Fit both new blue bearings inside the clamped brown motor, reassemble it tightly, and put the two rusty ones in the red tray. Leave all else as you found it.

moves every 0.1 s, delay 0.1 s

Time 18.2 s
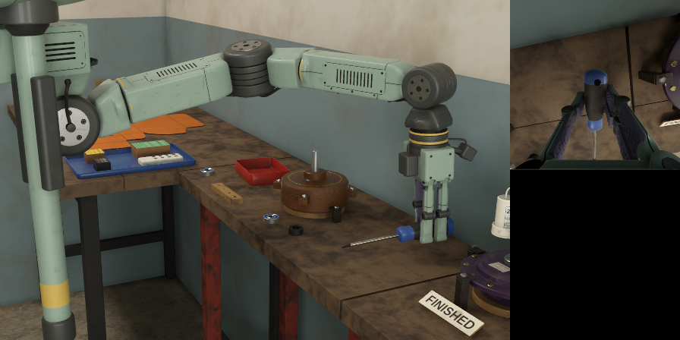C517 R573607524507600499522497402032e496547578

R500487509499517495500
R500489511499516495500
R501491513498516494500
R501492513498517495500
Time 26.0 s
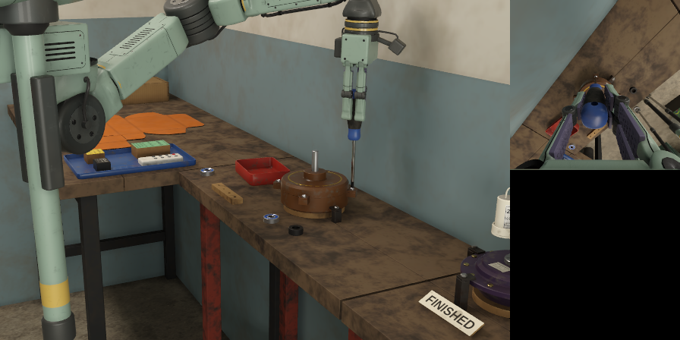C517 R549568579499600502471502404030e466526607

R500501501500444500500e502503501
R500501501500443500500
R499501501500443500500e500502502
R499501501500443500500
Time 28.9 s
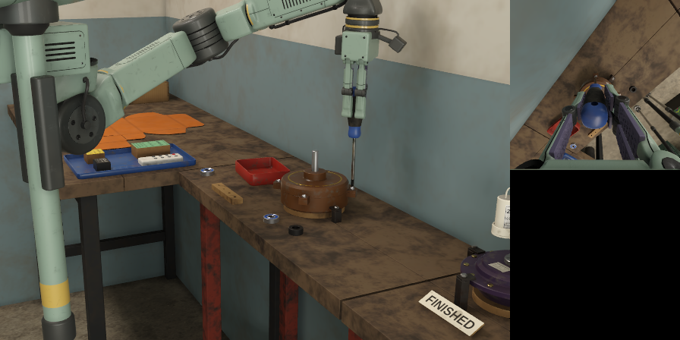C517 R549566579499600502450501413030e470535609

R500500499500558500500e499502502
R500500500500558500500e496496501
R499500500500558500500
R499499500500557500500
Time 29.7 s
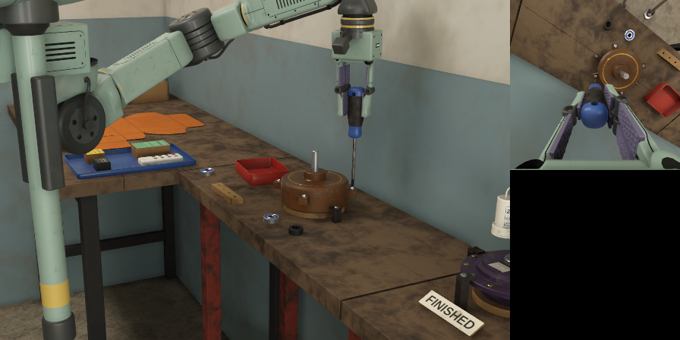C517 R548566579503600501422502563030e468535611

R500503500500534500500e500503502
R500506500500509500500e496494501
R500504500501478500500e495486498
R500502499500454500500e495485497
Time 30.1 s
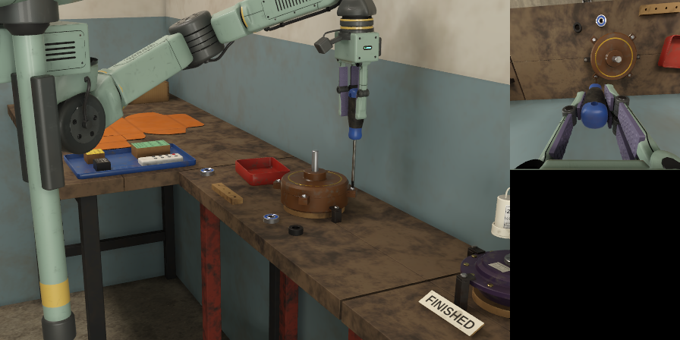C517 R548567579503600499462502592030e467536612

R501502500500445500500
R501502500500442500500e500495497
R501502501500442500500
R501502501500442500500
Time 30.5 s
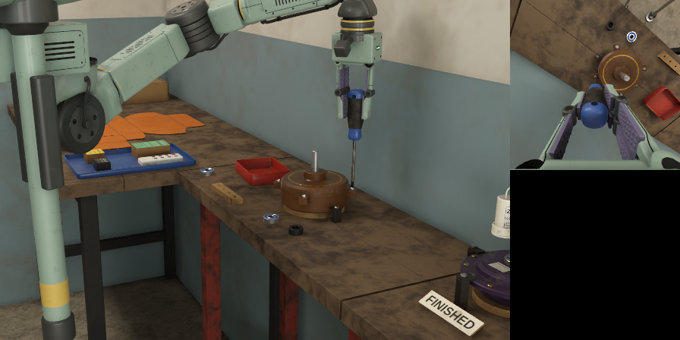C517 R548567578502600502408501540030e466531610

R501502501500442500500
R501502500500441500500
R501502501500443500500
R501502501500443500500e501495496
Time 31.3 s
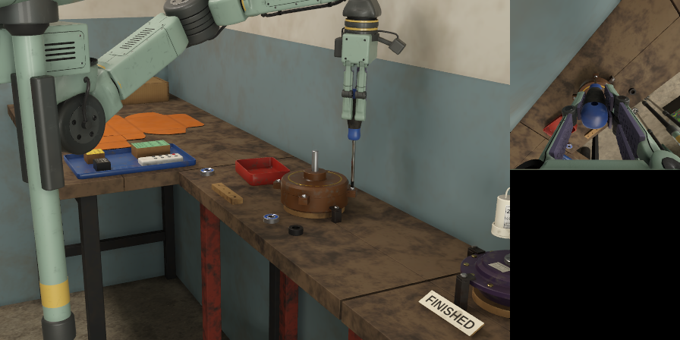C517 R548567579499600502475501403030e466525607

R500502501500442500500e499499500
R500502501500442500500e501505503
R499502501500442500500
R499502501500443500500e497499502
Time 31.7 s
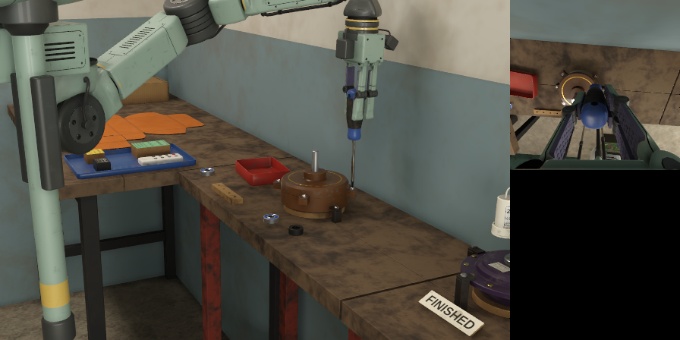C517 R548567579498600500558501418030e466525607

R499502500500441500500e499505504
R499502500500442500500
R499502500500441500500e498504504
R499502500500447500500e499506504
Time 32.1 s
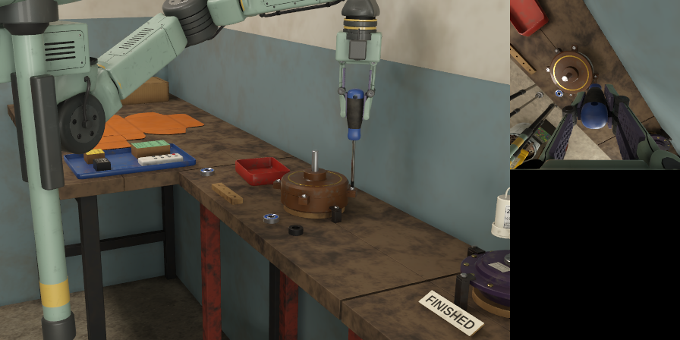C517 R548567579499600498600501491030e465525608

R500502500499467501500
R500502500499488500500
R500502500500498500500
hold
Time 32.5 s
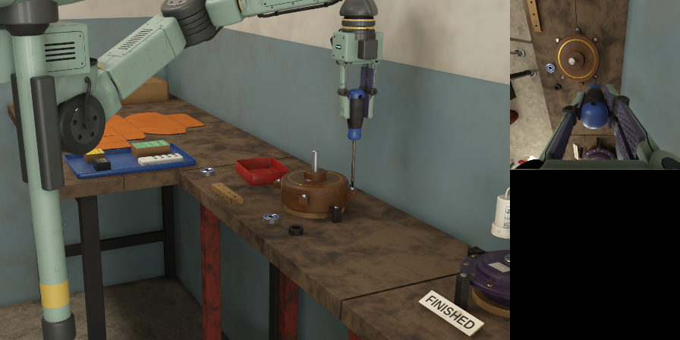C517 R548567579500600497591501542030e464526609

hold
R500498500
R500495500500505500500
R501495500500525500500
R501498500500546500500
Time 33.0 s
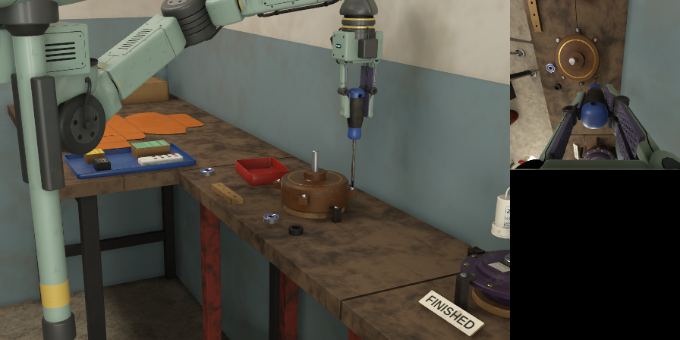C517 R548567579500600497592501540030e464526609

R501500500500555500500
R501500500500558500500
R501500500501558500500
R500500500500558500500
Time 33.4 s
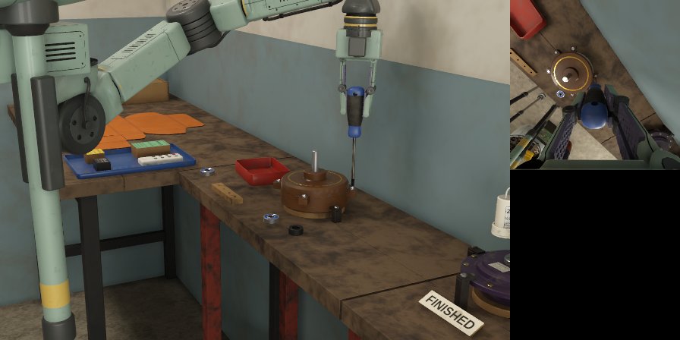C517 R548566579498600498594501466030e467530609

R500500500500559500500
R501500499500559500500
R501500499500559500500
R501499499500557500500
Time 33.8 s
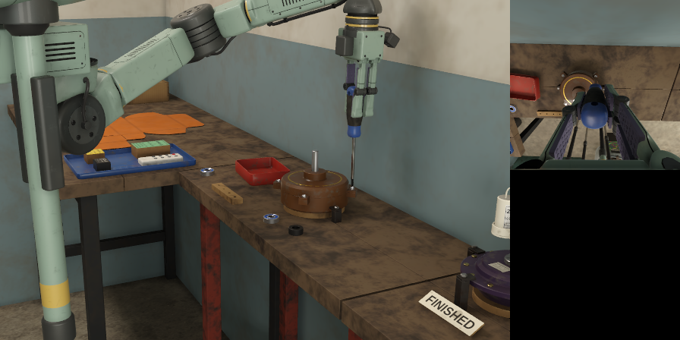C517 R548566579498600500534501406030e469534609

R500500499500558500500e498499501
R499500499500559500500
R499499500500558500500
R500500500500558500500e500504502
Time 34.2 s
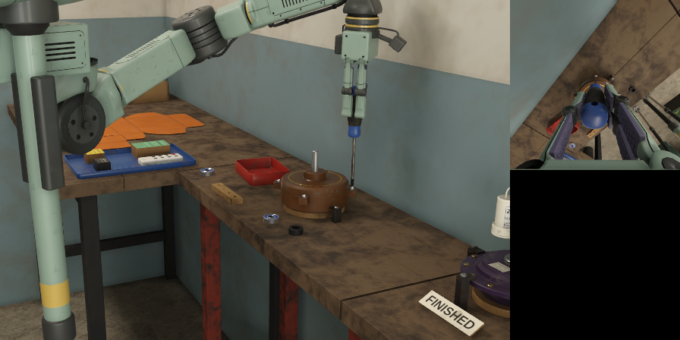C517 R548566579499600502451501413030e470534609

R500500499500558500500e496496501
R499500499500559500500
R499499499500558500500
R499500500500558500500e498501503
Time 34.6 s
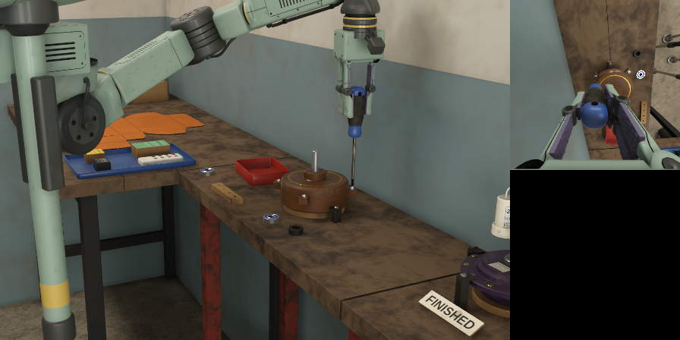C517 R548566579501600502402502481030e469535610

R499500500500557500500e496496502
R499499500500557500500
R499500501500559500500
R500501501500555500500e499499501
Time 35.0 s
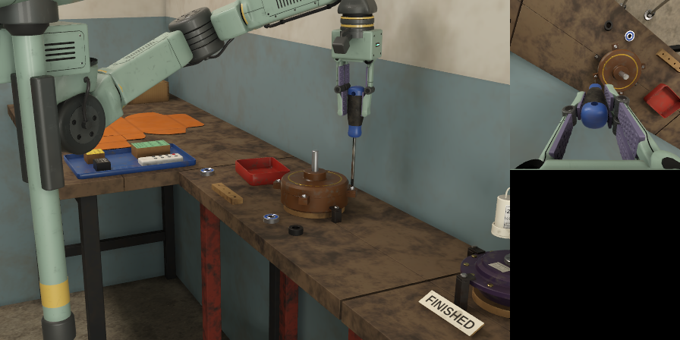C517 R548566579503600501421502562030e468536611

R500503500500534500500
R500505500500508500500e497496501
R500505500500478500500
R500502499500454500500
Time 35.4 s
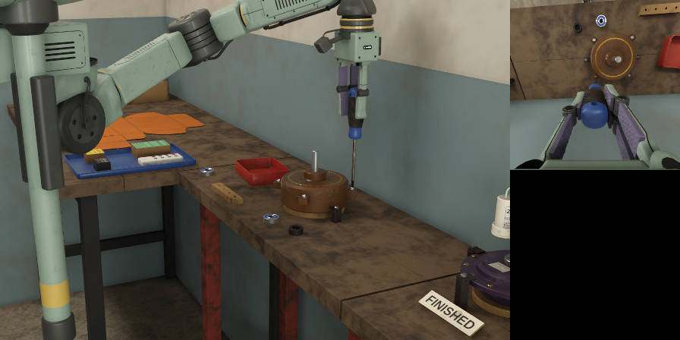C517 R548567579503600499461501592030e467535612

R501502499500445500500
R501502500500443500500
R501502500500442500500e501497497
R501502500500442500500
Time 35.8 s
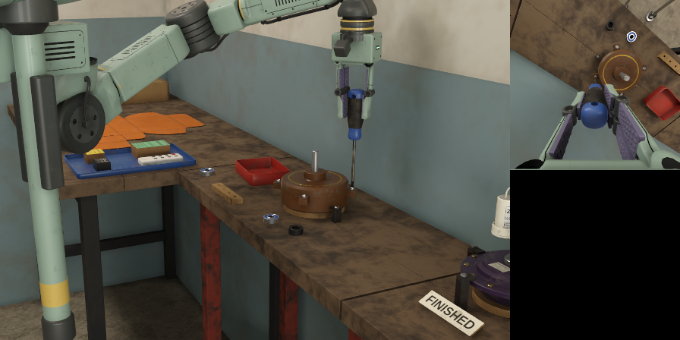C517 R548567579502600502409502541030e466531610

R501502501500442500500
R501502501500442500500
R501502501500442500500
R501502501500443500500
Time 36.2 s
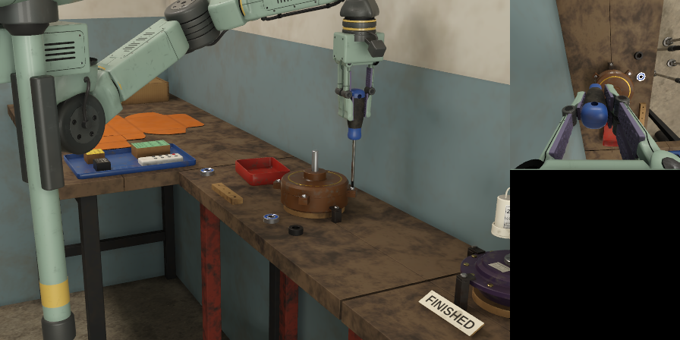C517 R548567579501600503410502456030e466528608

R501502501500441500500e500498498
R500502501500441500500
R500502501500442500500e500497498
R500502501500442500500e501503501
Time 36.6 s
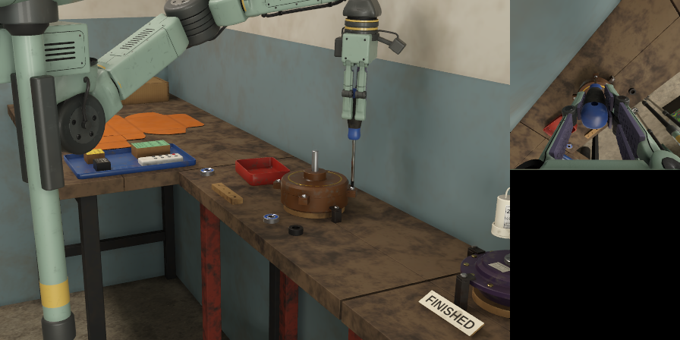C517 R549567579499600502475502403030e466525607

R500502501500442500500
R500502501500441500500e500502502
R499502501500443500500e499503503
R499502501500442500500
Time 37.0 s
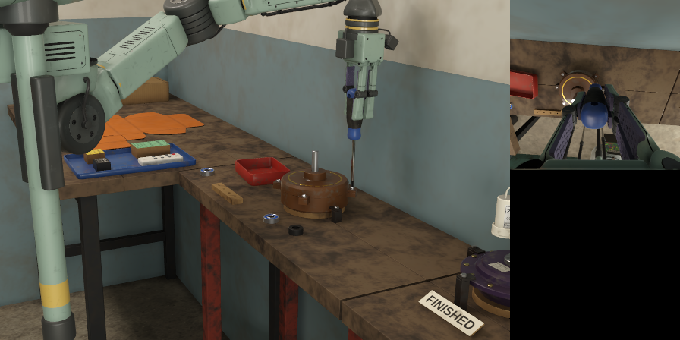C517 R548567579498600500558501418030e466525607

R499502501500442500500e497499502
R499502500500442500500e499506505
R500502500500441501500
R500502500500445501500e499504503
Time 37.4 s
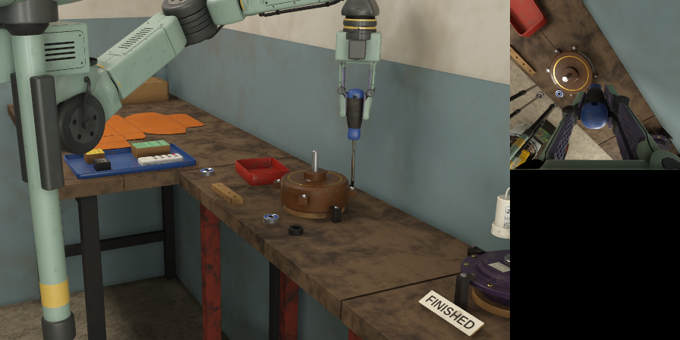C517 R548567579499600498600501490030e465526608

R499502500500465500500
hold
hold
hold
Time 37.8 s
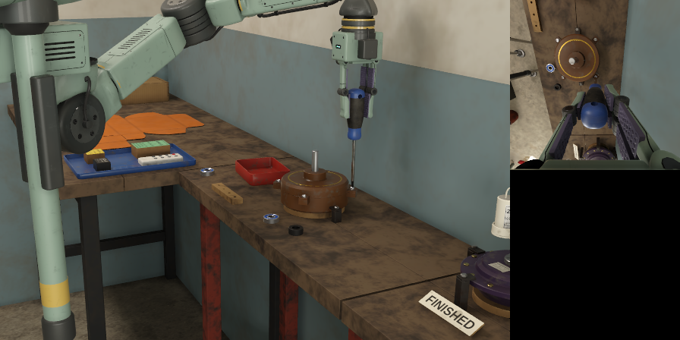C517 R548567579500600497591501541030e464526609

R501498500
R500495500500504501500e503503499
R500495500500524500500
R501498500500546500500
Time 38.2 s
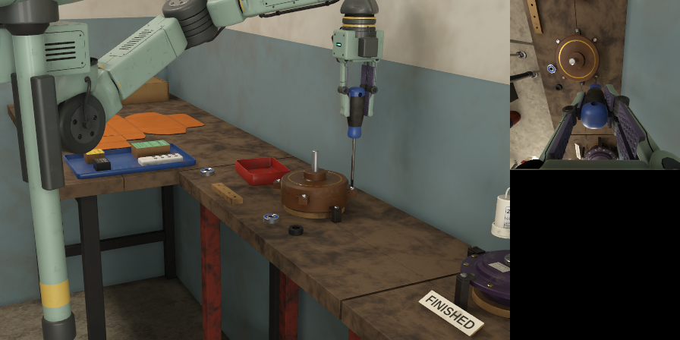C517 R548566579499600497594502535030e465527609

R501500500500555500500
R501500500500557500500
R501500500500558500500
R501500500500558500500
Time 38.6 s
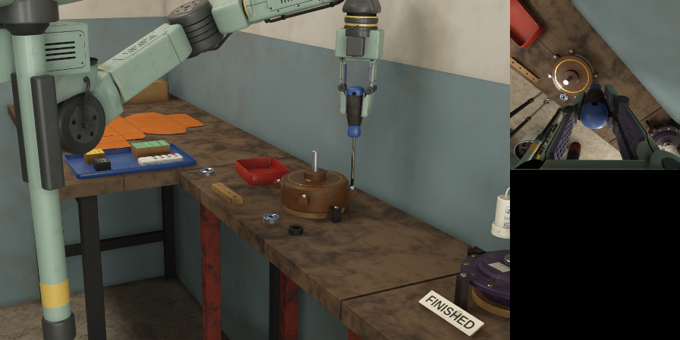C517 R548566579498600499589502455030e468531609

R501500499500558500500
R500500499500558500500
R500499499500558500500
R500499499500558500500e499499500
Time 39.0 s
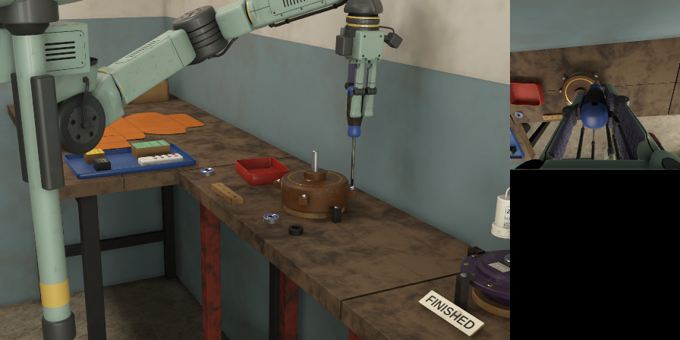C517 R548566579497600501525501403030e470534609

R500500500500558500500
R500500500500557500500
R500501499500559500500
R500500499500559500500e496495501
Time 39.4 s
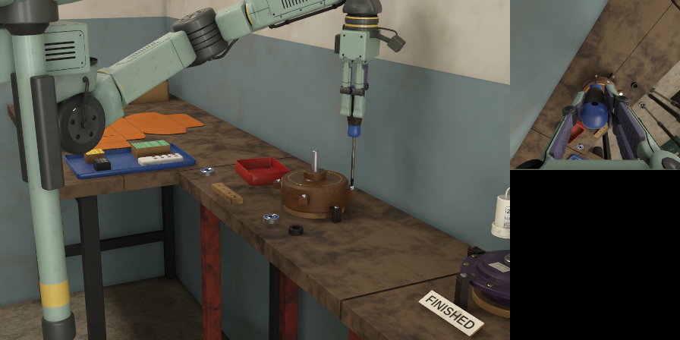C517 R549566579499600503443502418030e470535609

R499499499500559500500
R499499500500557500500
R500500500500558500500
R500500500500558501500e497497501
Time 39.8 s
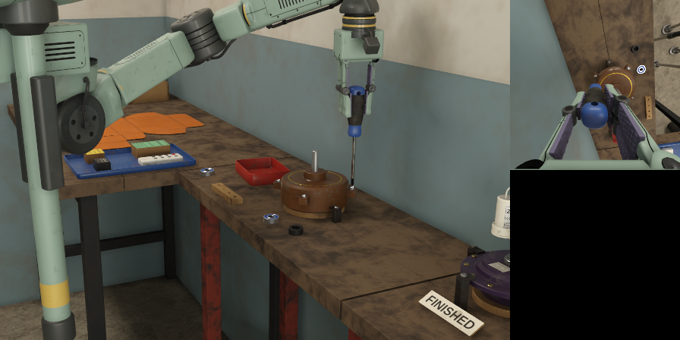C517 R548566579502600503400502491030e469535610

R499500499500558501500
R499499500500558500500
R499500501500558500500e496500503
R499501501500555500500e496496502
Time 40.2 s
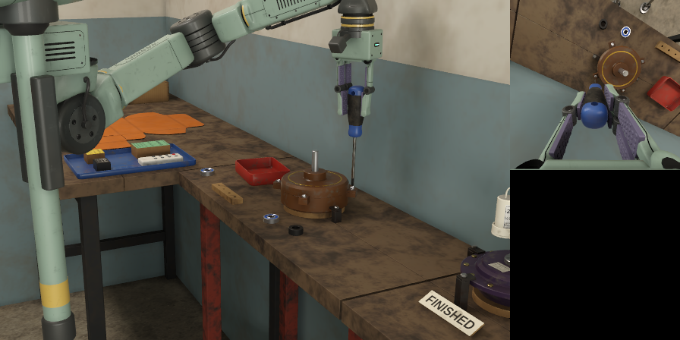C517 R548566579503600501429501570030e469536611

R499502500500535500500
R500505499500509500500
R501505500500478500500
R501502500500454500500
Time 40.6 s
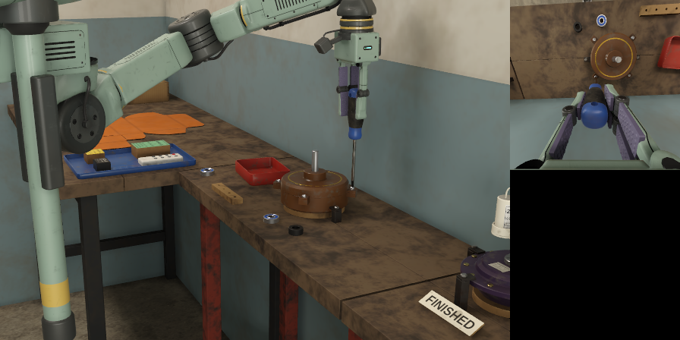C517 R548567579503600500457501590030e467536612

R501502500500444500500
R501502500500442500500
R501502500500441500500
R501502500500442500500e500494496
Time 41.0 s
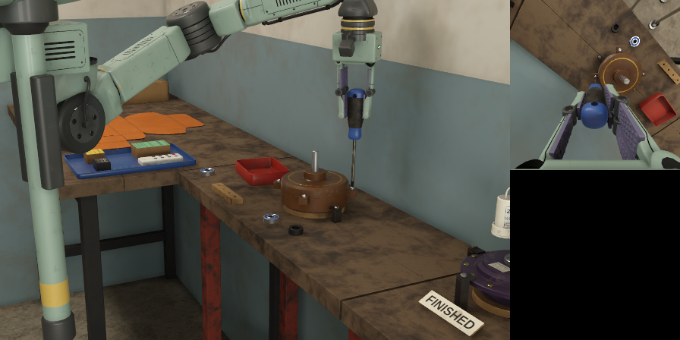C517 R548567579502600502405501530030e467532611

R501502500500442500500
R501502500500442500500
R501502501500442500500
R501502501500442500500
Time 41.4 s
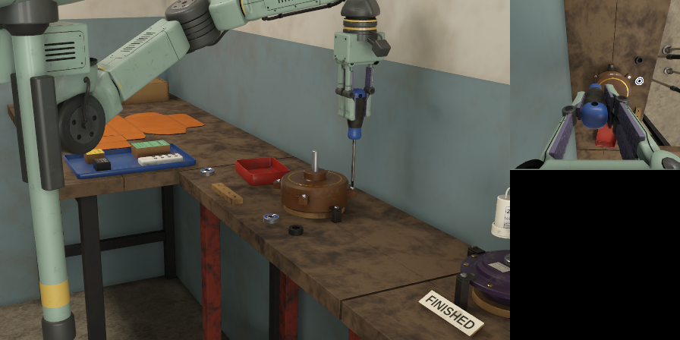C517 R548567579500600503415501447030e466529608

R500502501500442500500
R500502501500442500500e501500500
R500502501500442500500
R500502501500443500500e500499499
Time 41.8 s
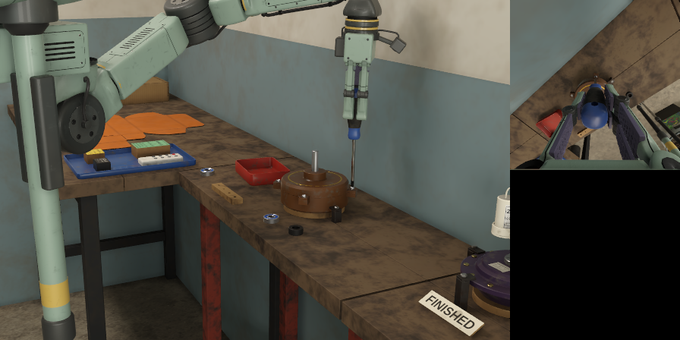C517 R549567579498600502486502401030e466525607

R499502501500442500500e499503502
R500502501500442500500
R500502501500441500500e499502502
R499502501500442500500
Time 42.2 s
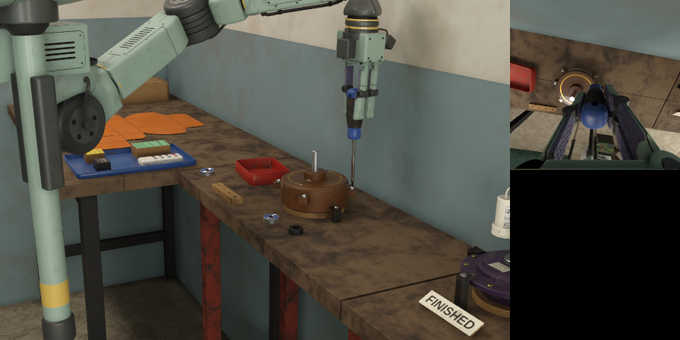C517 R548567579498600500566501425030e466525607

R499502501500443500500e497500503
R499502500500442500500e499505505
R499502500500442501500e499505504
R499502500500446500500
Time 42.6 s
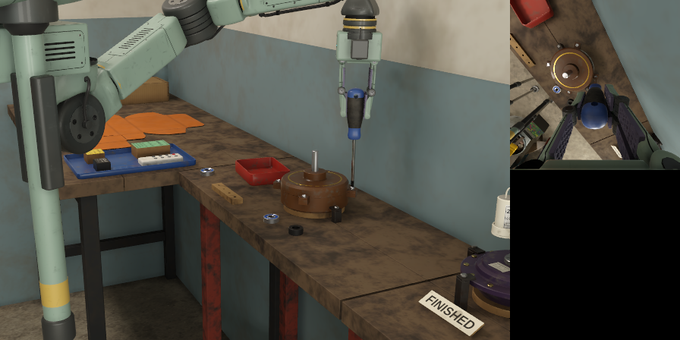C517 R548567579499600498600501501030e465526608

R500502500500465500500
hold
R500502500500498501500
hold
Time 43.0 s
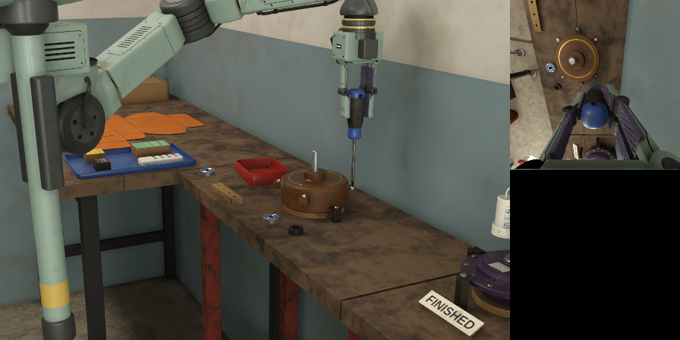C517 R548567579500600497591501542030e464524608

R500501500
R500498500
R500495500500505500500
R500495500500525500500
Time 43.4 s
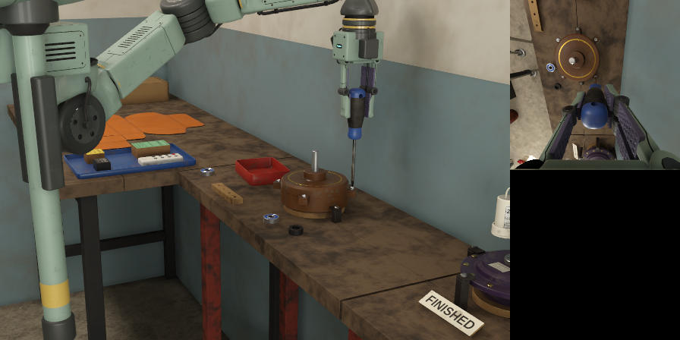C517 R548567579500600497591501541030e464524608

R500497500500546500500
R501500501500556500500
R501500500500557500500
R501500500500559500500
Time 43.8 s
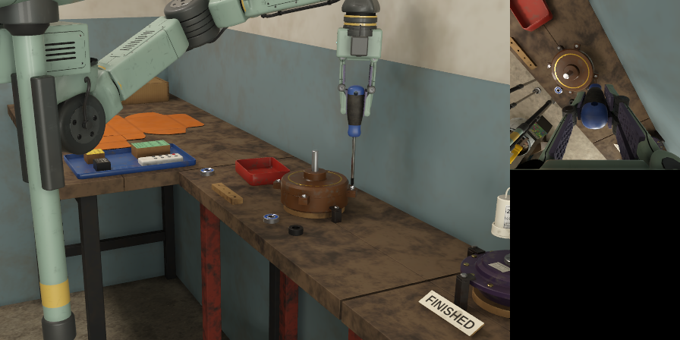C517 R548566580498600498597501476030e466527608

R501500500500558500500
R501500500500557500500
R501500499500559500500
R501500499500558500500
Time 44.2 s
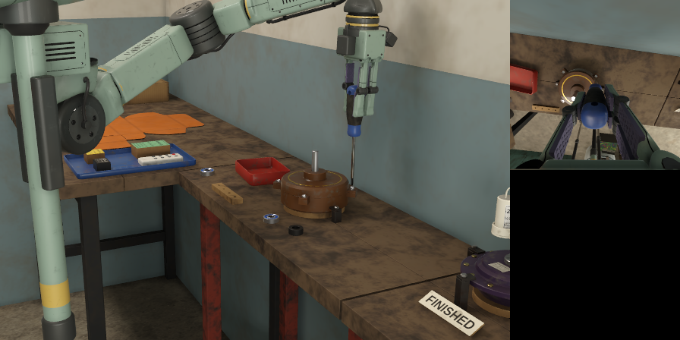C517 R548566580497600500545501411030e469531608

R500500499500559500500
R500500499500557500500
R500500499500558500500e499500501
R499500499500557500500
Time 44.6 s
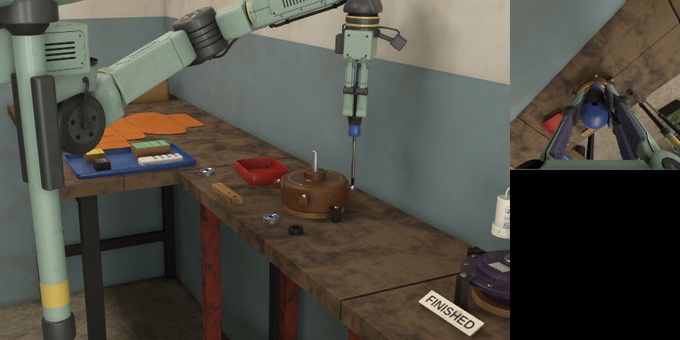C517 R549566579498600502461501408030e470535609

R499499499500558500500
R500500499500558500500
R500500500500558500500e496496502
R499500500500558500500
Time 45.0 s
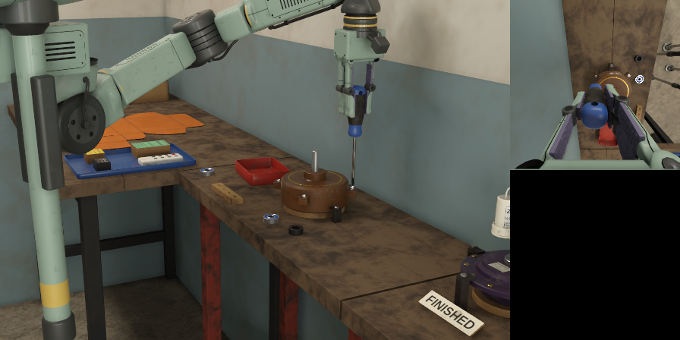C517 R549566579501600503405502470030e470536610

R499499500500558500500
R499500500500558500500e498503503
R499500500500557501500e496496501
R499499500500558500500
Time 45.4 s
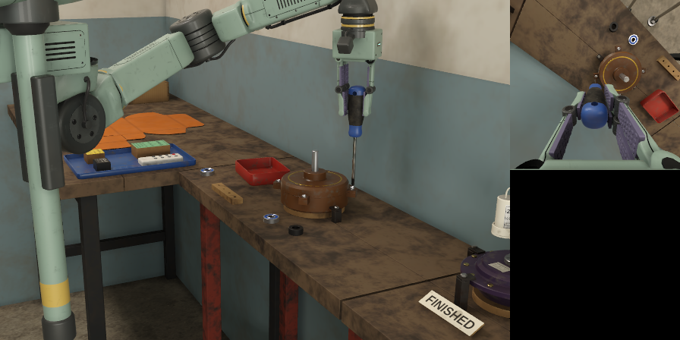C517 R548566579503600501416502554030e468536611

R499500501500554500500
R500504501500535500500
R500506500500508500500
R500504499500478500500
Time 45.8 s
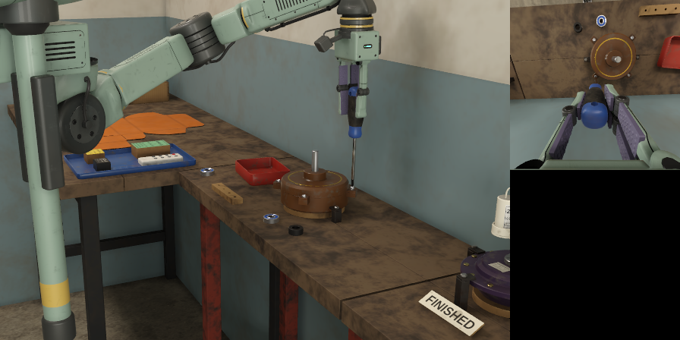C517 R548567579503600499462502593030e468537612

R500501499500454500500
R501502499500444501500
R501502500500443501500
R501502500500443500500
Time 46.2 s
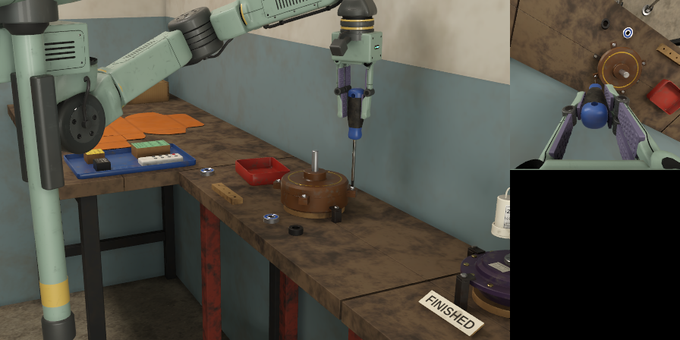C517 R548567579502600501414501550030e468535611

R501502500500441500500
R501502500500441500500
R501502501500442500500e500496497
R501502501500442500500
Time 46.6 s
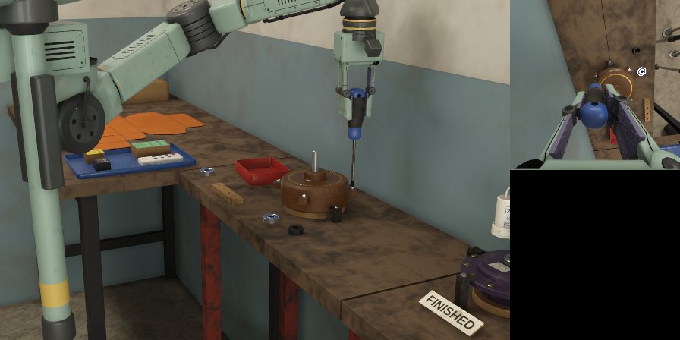C517 R548567579501600503406502466030e467530609

R501502501500443500500
R500502501500443500500
R500502501500442500500
R500502501500441500500
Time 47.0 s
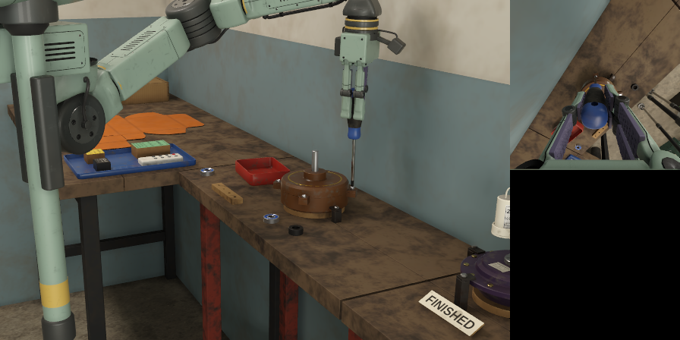C517 R548567579499600502464502407030e467527607

R500502501500441500500e499498500
R500502501500441500500
R500502501500443500500e498500501
R499502501500442500500e499504503
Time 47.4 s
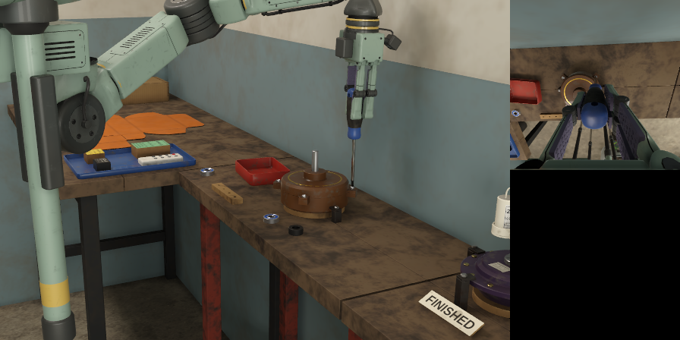C517 R548567579497600500549502413030e466525606

R499502501500443500500
R499502501500442500500e497499502
R499502500500441500500e499505505
R499502500500442500500e499503504
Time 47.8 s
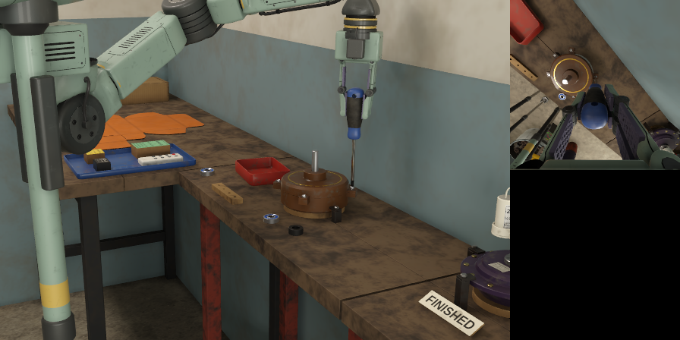C517 R548567579499600498598501480030e465525607

R500502500500446501500e500505503
R500502500500466501500
Re501505502
R500502501500498500500
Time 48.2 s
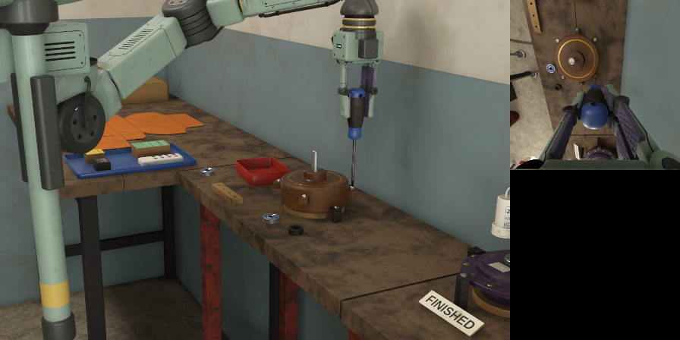C517 R548567579500600498591501541030e465526609

hold
R500502501
R500501500
R500498500
R500495500500505500500
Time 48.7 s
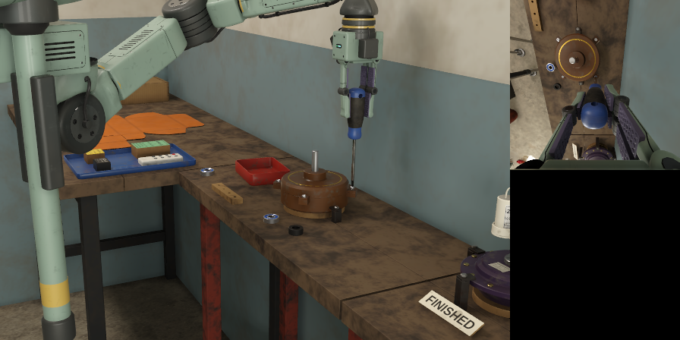C517 R548567579500600498591501542030e465527609

R500495501500525500500
R501498501500546500500
R501500500500556500500
R501500500500558500500
